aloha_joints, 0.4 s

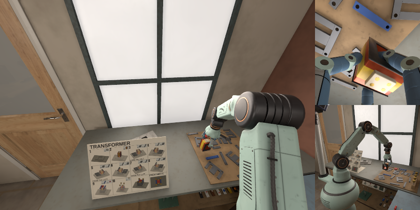R joints 24 36 93 2 47 -121, 492 -225 110, -1 0 -100, -9 100 0, 19, tips 0 -17 145, 16 9 144, -15 9 144. Torso joints 321. Base. Camera 58 198 734, 84 -11 -54, -13 -99 0
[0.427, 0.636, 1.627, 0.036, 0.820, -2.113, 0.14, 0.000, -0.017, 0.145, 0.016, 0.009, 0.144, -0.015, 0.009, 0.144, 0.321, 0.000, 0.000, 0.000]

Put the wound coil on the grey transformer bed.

[0.396, 0.603, 1.609, 0.043, 0.875, -2.058, 0.03, 0.000, -0.008, 0.140, 0.007, 0.002, 0.140, -0.007, 0.002, 0.140, 0.321, 0.000, 0.000, 0.000]
